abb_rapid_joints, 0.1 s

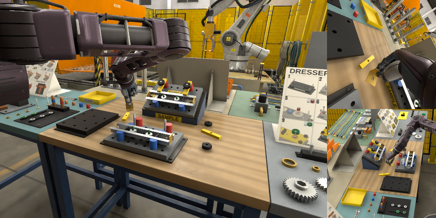R joints 92 45 -113 116 40 -51 59, 504 -102 92, 12 -14 -98, 85 53 3, 0, tips 12 33 103, 20 43 105, 5 44 104, -8 34 49, -17 33 44. Torso joints 705. Base. Camera -190 -552 366, 87 36 -34, 39 -92 2
MoveAbsJ [91.8,45.0,-113.5,116.3,39.6,-51.5,58.7], vmax, fine, tool0;
g_MoveTo 0.0;
Set_thumb [12.2,33.2,103.4];
Set_index [19.9,42.8,105.1];
Set_middle [5.0,44.5,104.4];
Set_ring [-7.8,33.8,49.1];
Set_little [-17.4,32.9,44.2];
Set_torso [704.6];
Set_base [0.0,0.0,0.0];

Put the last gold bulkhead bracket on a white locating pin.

MoveAbsJ [95.9,53.6,-118.5,123.8,44.1,-39.4,41.1], vmax, fine, tool0;
Set_thumb [14.4,45.2,98.9];
Set_index [18.1,36.4,102.6];
Set_middle [5.0,39.1,101.8];
Set_ring [-8.8,34.8,47.3];
Set_little [-17.4,33.9,43.4];
Set_base [0.0,-0.1,0.0];
